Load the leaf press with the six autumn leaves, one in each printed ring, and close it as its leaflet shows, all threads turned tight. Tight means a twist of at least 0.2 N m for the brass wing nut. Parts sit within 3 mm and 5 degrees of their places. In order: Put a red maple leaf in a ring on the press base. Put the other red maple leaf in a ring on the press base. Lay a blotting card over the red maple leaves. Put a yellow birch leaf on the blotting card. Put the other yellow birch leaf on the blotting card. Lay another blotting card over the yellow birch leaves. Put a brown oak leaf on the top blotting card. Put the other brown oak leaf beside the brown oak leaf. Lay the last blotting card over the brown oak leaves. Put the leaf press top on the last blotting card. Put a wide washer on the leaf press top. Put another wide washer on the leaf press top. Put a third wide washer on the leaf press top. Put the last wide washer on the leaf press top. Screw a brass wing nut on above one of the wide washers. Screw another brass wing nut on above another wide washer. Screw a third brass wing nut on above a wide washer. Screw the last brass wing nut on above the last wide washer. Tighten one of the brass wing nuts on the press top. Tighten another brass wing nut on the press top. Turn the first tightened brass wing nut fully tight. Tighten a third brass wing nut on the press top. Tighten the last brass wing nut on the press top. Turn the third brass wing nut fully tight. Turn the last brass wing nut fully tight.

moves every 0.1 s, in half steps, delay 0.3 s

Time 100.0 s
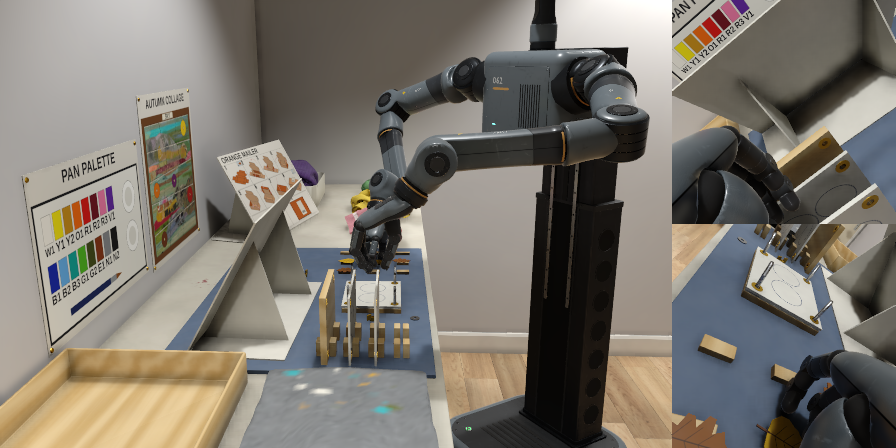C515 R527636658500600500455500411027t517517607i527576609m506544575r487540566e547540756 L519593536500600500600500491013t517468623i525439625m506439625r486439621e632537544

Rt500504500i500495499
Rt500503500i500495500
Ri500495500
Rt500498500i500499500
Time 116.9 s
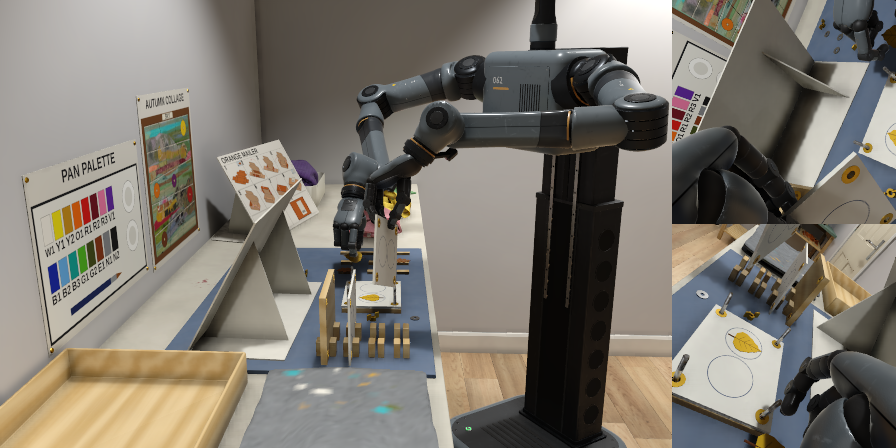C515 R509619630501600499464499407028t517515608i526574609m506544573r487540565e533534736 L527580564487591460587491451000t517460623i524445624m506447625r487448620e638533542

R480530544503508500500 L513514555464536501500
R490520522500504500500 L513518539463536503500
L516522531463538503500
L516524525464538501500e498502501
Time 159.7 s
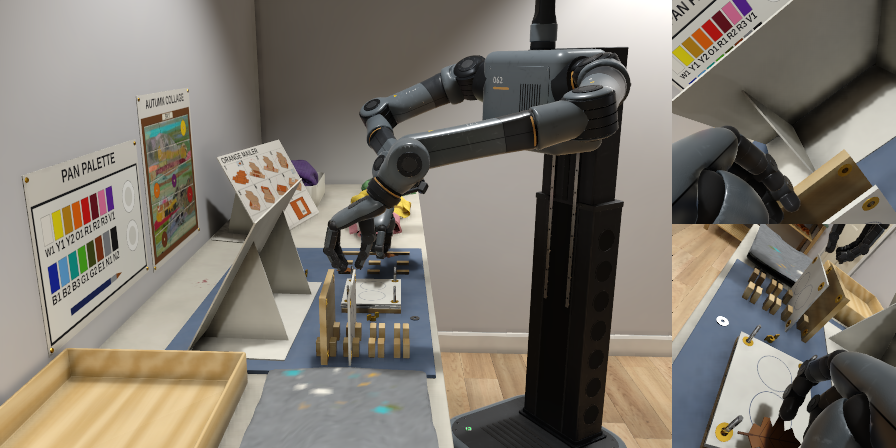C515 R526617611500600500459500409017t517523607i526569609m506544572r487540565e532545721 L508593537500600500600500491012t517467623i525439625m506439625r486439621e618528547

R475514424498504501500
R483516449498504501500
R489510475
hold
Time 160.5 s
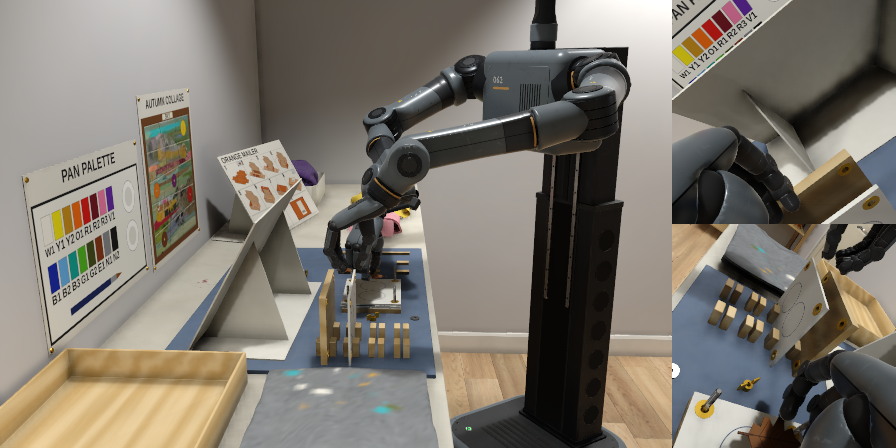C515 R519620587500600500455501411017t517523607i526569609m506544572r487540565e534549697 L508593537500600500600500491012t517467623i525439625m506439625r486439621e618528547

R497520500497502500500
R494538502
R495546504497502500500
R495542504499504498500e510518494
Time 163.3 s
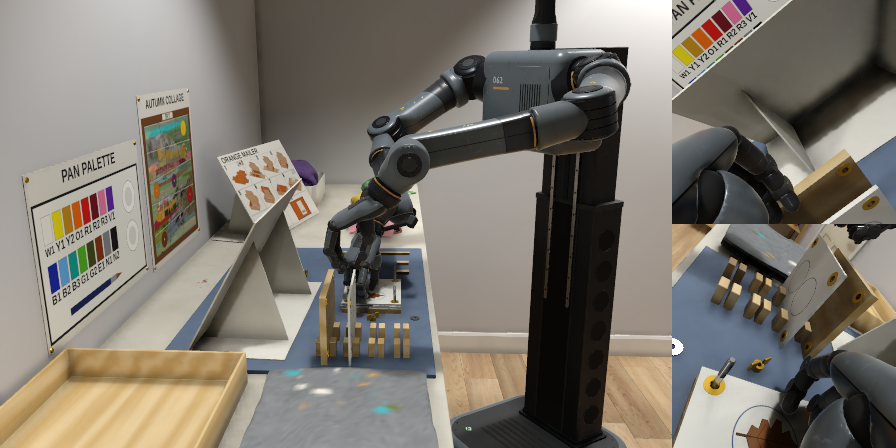C515 R518630588501600498453499412028t517516607i527577609m506544573r487540565e537554697 L508593537500600500600500491012t517467623i525439625m506439625r486439621e618528547

R472476600e484466592
R472490606502498499500
R473502604503498500500
R473508604503498500500
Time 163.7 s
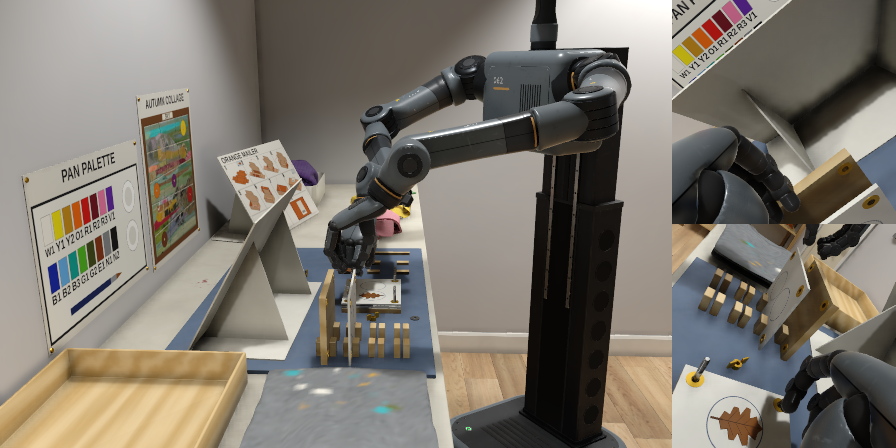C515 R514618601501600498453498412027t517517607i527576609m506544575r487540566e532545714 L508593537500600500600500491012t517467623i525439625m506439625r486439621e618528547

R474514601
R472522600502498499500
R475530597e517476559
R477532590501498502500e516478549
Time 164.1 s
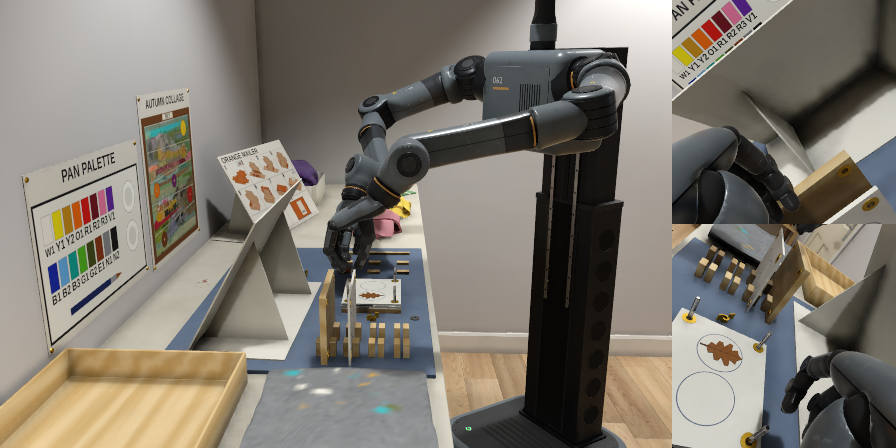C515 R509618620500600499454499411026t517517607i527576609m506544575r487540566e532542728 L507593537500600500600500491012t517467623i525439625m506439625r486439621e618528547

R480532569e514490535
R486528549
R492516525
hold
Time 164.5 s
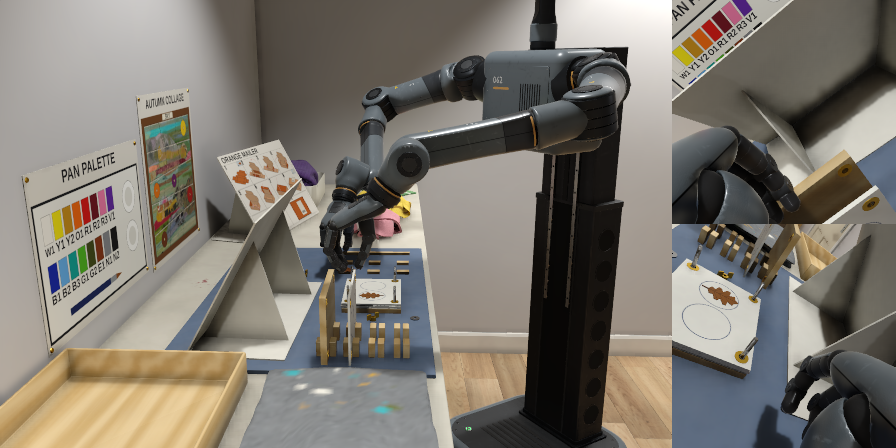C515 R502625643499600499455499411026t517517607i527576609m506544575r487540566e537537743 L507593537500600500600500491012t517467623i525439625m506439625r486439621e618528547

hold
hold
R506506495502492499500 L502516499
R509512489502484499500 L503534495
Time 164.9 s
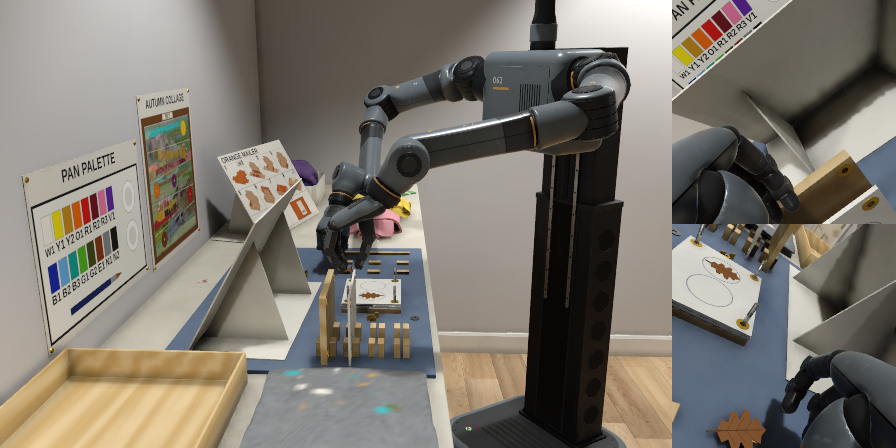C515 R501628648500600500455499411026t517517607i527576609m506544575r487540566e538537745 L508593537500600500600500491012t517467623i525439625m506439625r486439621e618528547

R510514487500480500500 L503542495
R510514487500480500500 L502536496
R511514488500480500500 L502532499
R511516488500480500500 L500526503
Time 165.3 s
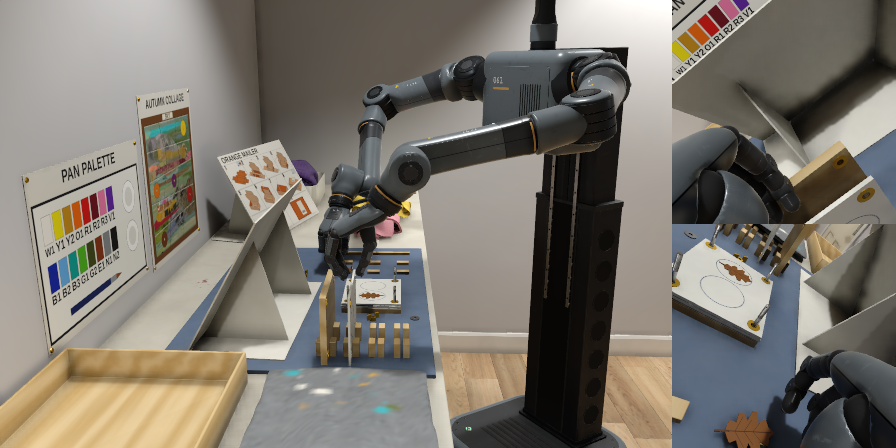C515 R502629646500600500462500408026t517517607i527576609m506544575r487540566e536536743 L508598537500600500600500491012t517467623i525439625m506439625r486439621e618530548

R509520492500486500500 L500516500
R505522496500492500500
R503516497
R500506500
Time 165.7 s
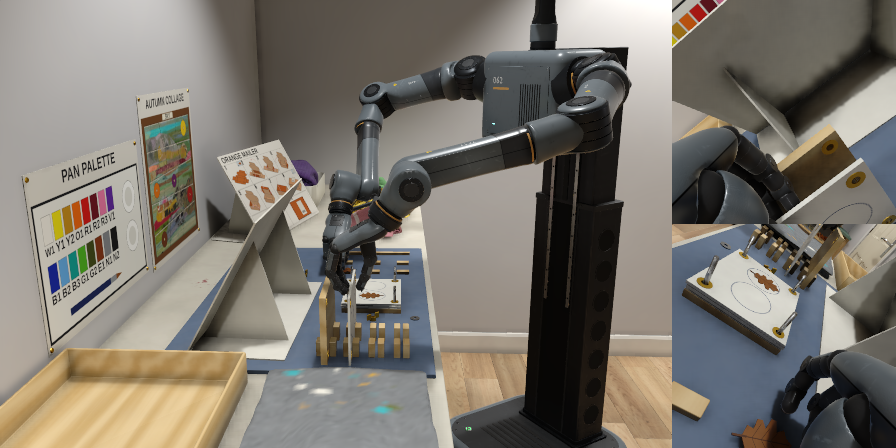C515 R504634644500600500477500403026t517517607i527576609m506544575r487540566e533534737 L508604536500600500600500491012t517467623i525439625m506439625r486439621e617534549

hold
hold
Rt500503500i500497500 Lt500499501i500503500m500504500r500502500
Rt500505500i500495500 Lt500497501i500505500m500506500r500505500
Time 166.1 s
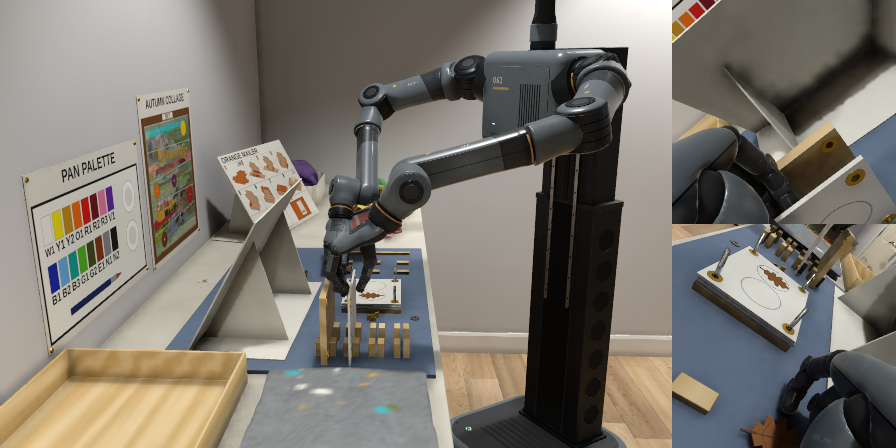C515 R505636643500600500478500402026t517517607i527576609m506544575r487540566e533535736 L508604536500600500600500491012t517467623i525439625m506439625r486439621e617534549

Lt500496500i499505500
Rt500503500i500495500 Lt500494500i499506500m500506500r500505500
Rt500502500i500495500 Lt500494500i499506500m500505500r500505500
Rt500502500i500495500 Lt500498500i500503500m500501500r500505500
Rt500498500i500500499 Lt502486494i499508496m500504497r501506500
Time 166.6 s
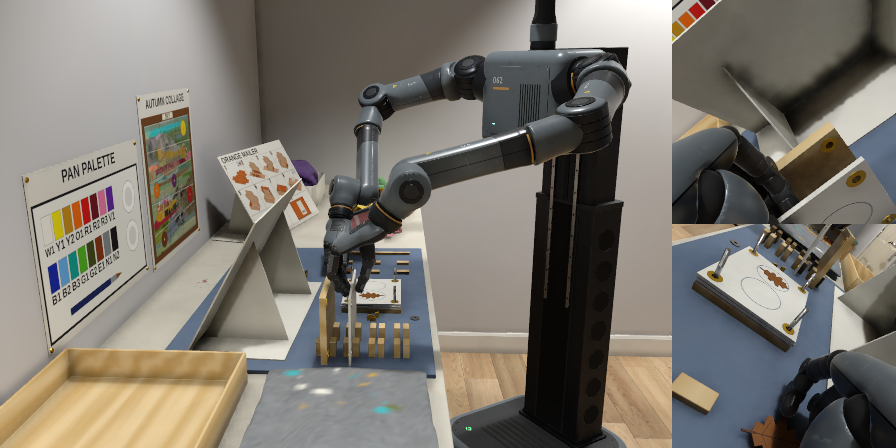C515 R505636643500600500478500402020t517521607i526571609m506544575r487540566e533535736 L508604536500600500600500491004t517464624i524444625m506444625r487443621e617534549

Ri500501500m500500499r500500499 Lt504472486i499515492m500508494r500504498
Rm500500498 Lt506463479i498520489m500511493r501507497
Rt500501500i500498500r500500498
Lt506465481
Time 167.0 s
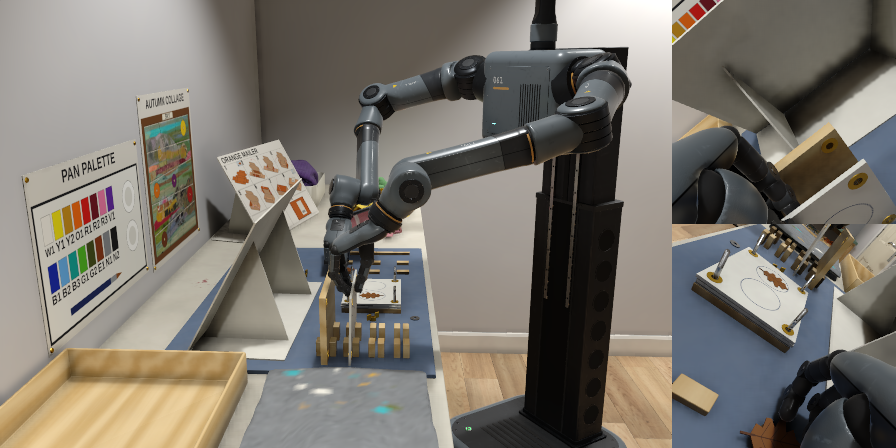C515 R505635643500600500478500402018t517521608i526568609m506544575r487540566e533535736 L508604536500600500600500491000t517463624i524447625m506446625r487447622e617534549

R500500500
L501496502
L501482502m500510495
L500466500
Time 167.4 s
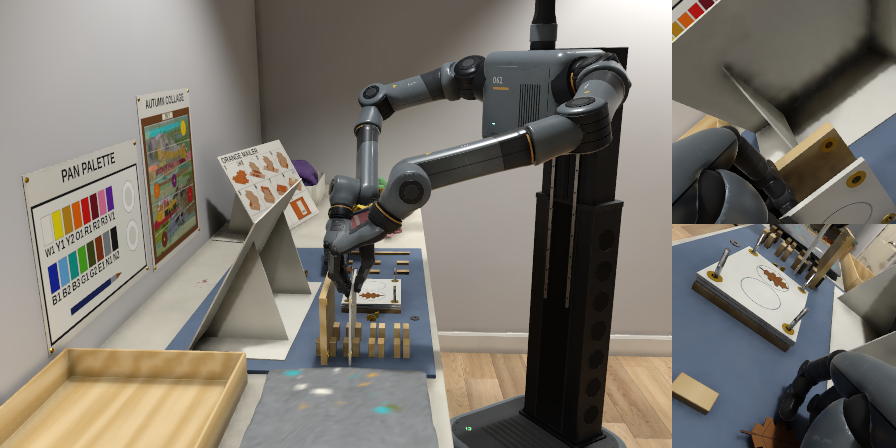C515 R505636643500600500478500402019t517521608i526569609m506544573r487540565e533535736 L508604536500600500600500490000t516461623i524447624m506447624r487447621e617534549

L499458498
L500456500
L498458501
L500464500
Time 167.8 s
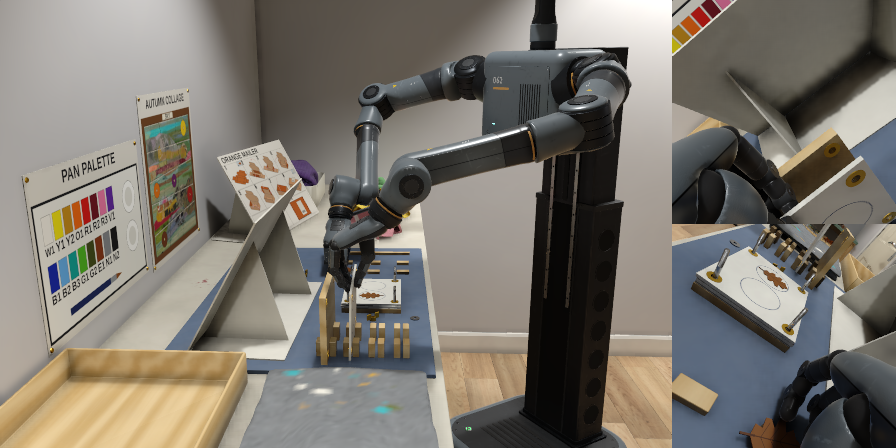C515 R505636643500600500478500402018t517521608i526568609m506544573r487540564e533535736 L508600536499600500600501490000t516461623i524447624m506447624r487447622e618532548

L501482502
L500494500
hold
hold
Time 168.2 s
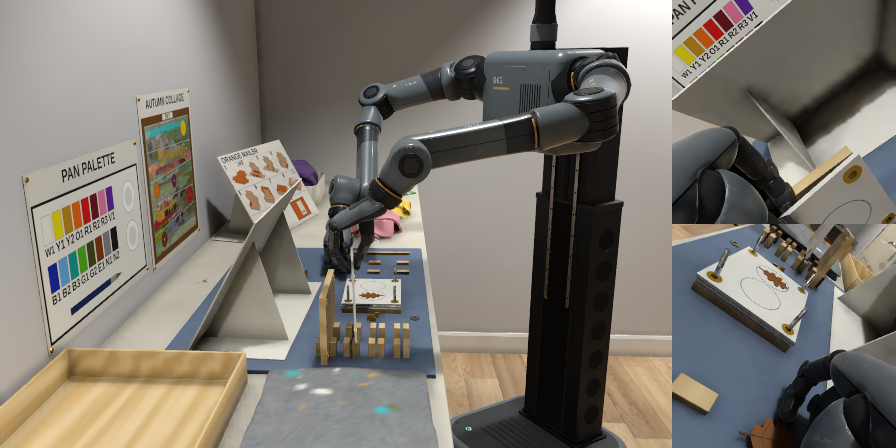C515 R505636643500600500478500402018t517521608i526568609m506544573r487540564e533535736 L508592536500600500600500491000t517461623i524446624m506447624r487448621e619529547

R500500500
hold
R500498500
hold
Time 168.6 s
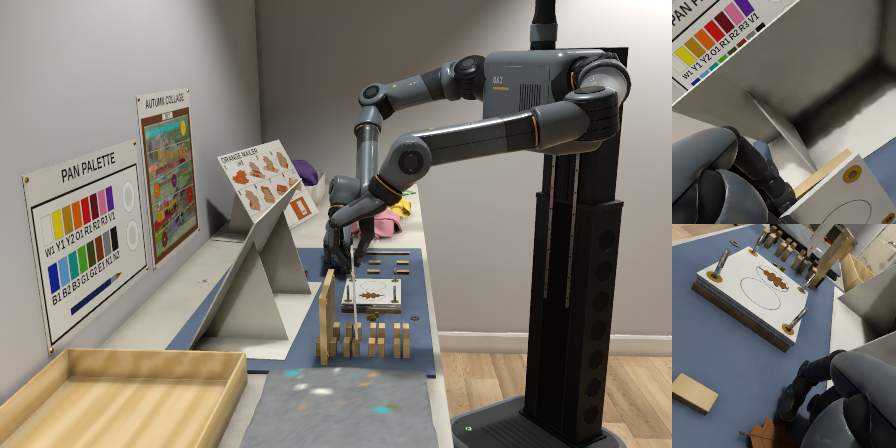C515 R505636643500600500478500402018t517521608i526568609m506544573r487540564e533535736 L508592536500600500600500491000t517461623i524446624m506447624r487448621e619529547

R500496500t500501500 Li498521490r500506497
R500494500
R500490500
R500482500
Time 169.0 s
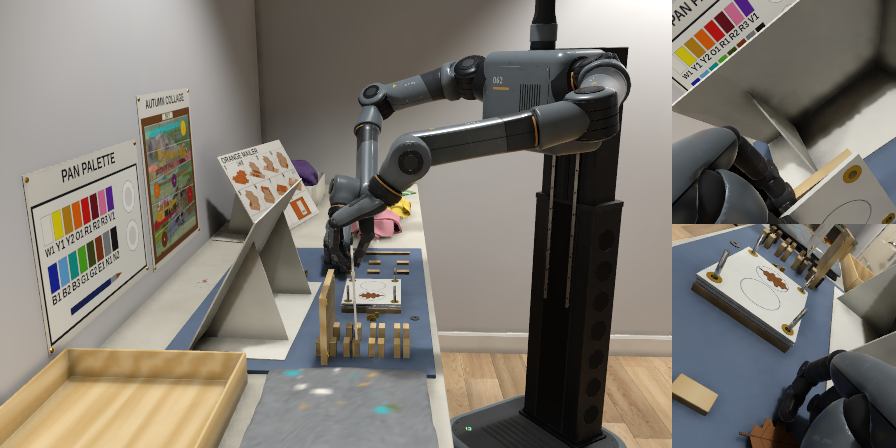C515 R505635643500600500478500402018t517521608i526567609m506544573r487540564e533535736 L508592536500600500600500491000t517461623i524446624m506447624r487448621e619529547

R502466493500502500500i500499500
R508450482500504500500
R514440461500508500500 Li498522489m500509496
R522442439500512500500
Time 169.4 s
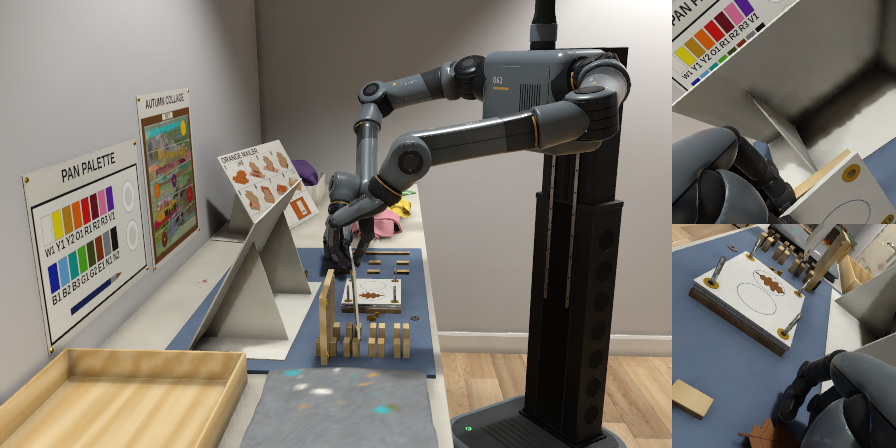C515 R505631643500600500477500403017t517522608i526567609m506544573r487540564e533532737 L508592536500600500600500491000t517460623i524446625m506447624r487449621e619529547

R529454423500514500500
R531468416500514500500e489522457
R532484412500512500500
R531498410500512500500
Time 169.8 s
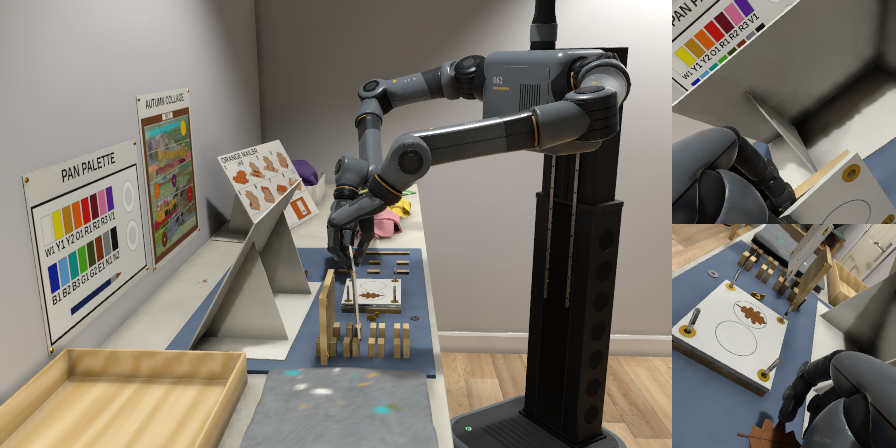C515 R509619631500600500470500405017t517522608i526567609m506544573r487540564e532533735 L508592536500600500600500491000t517461623i524446625m506447624r487449621e619529547

R531516416500514500500t500501499i500499500
R529528426500512500500
R521532445498510501500
R513530466498506501500t500501500
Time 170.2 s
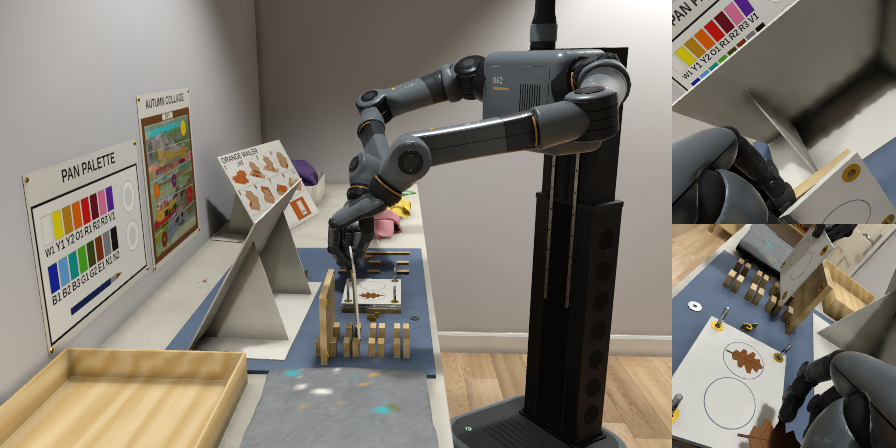C515 R516619612501600501461501408017t517522608i526567609m506544573r487540564e531541721 L508592536500600500600500491000t517461623i524446625m506447624r487449621e619529547

R507520484
hold
hold
hold
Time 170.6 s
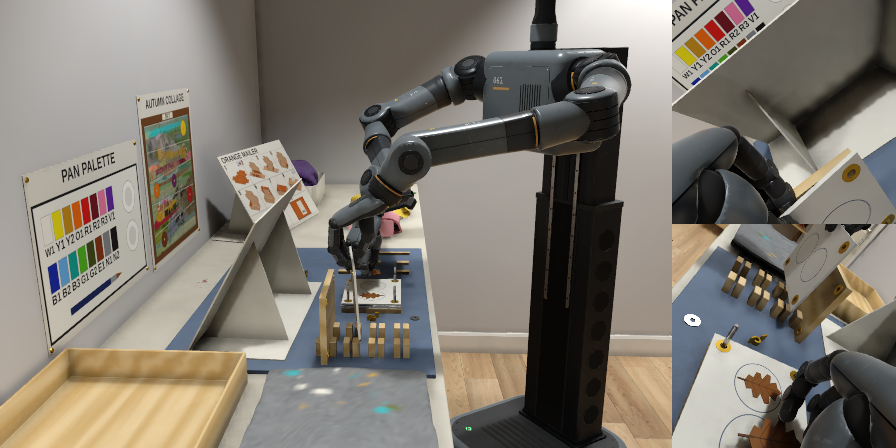C515 R520624603501600500456501410016t517523607i526567609m506544573r487540564e533548712 L508592536500600500600500491000t517461623i524446625m506447624r487449621e619529547

R500500500500502500500
hold
hold
L502500499
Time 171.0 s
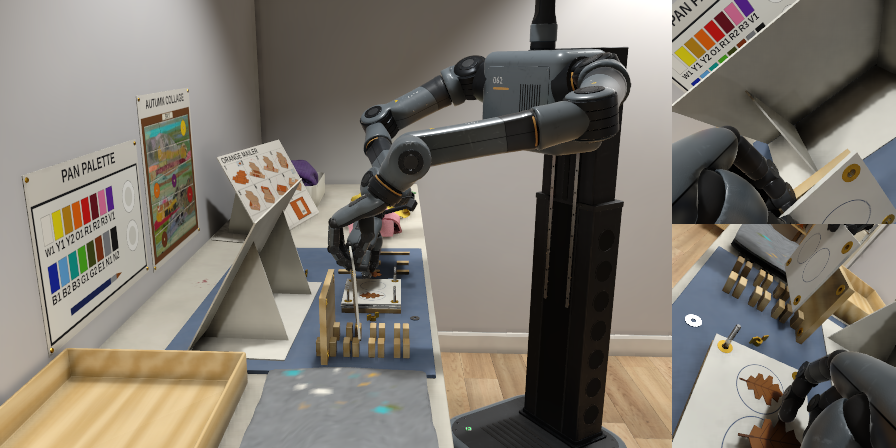C515 R519625604500600500456500410016t517523608i526567609m506544573r487540564e533549712 L508592536500600500600500491000t517461623i524446625m506447624r487449621e619529547

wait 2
Lt505467482i498523488
hold
R500508503499500498500
R500526503493500495500
R500534500492502494500
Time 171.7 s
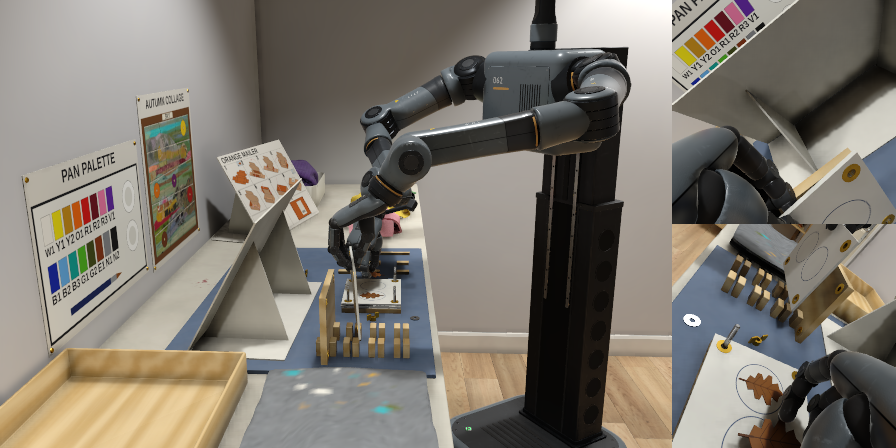C515 R519625604500600500455500411016t517523608i526567609m506544573r487540564e533549712 L508592536500600500600500491000t517461623i524446625m506447624r487449621e619529547

R500530500496502495500e506512498
R500518500 Le497494500
hold
hold
